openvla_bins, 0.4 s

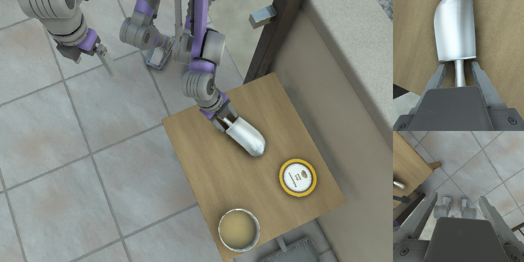R -238 -155 726, 0 26 97, -93 -34 9, 80. L 99 -31 991, 39 35 85, -66 75 -1, 50. Camera 975, 0 -26 -97

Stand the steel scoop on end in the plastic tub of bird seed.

128 128 128 128 128 128 255 128 128 129 128 128 128 31
